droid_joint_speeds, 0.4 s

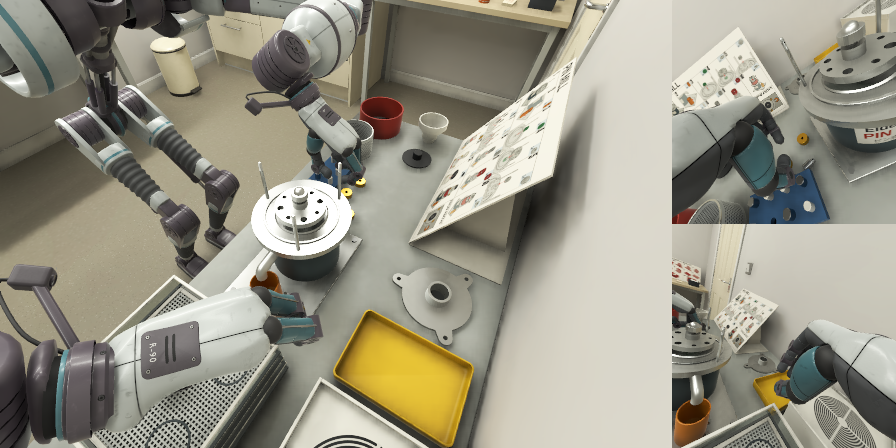R joints -39 115 70 83 153 -41 -52, 857 -357 180, 15 46 -88, 69 58 43, 15, tips 21 40 153, 30 76 154, 6 75 154. L joints 117 35 -84 119 43 -89 83, 726 2 72, 8 0 -100, -100 -2 -8, 11, tips 24 -36 134, 26 -80 136, 9 -54 93. Torso joints 286. Base. Camera 978 -442 540, -31 55 -77, 86 50 1

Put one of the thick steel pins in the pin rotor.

[0.01, 0.00, 0.00, 0.00, 0.00, 0.00, 0.01, 0.88, 0.000, 0.000, 0.000, 0.000, 0.000, 0.000, 0.000, 0.000, 0.000, -0.04, -0.26, -0.05, -0.11, -0.06, -0.55, 0.65, 0.91, 0.000, 0.000, 0.000, 0.000, 0.000, 0.000, 0.000, 0.000, 0.000, -0.003, 0.000, 0.000, 0.000]
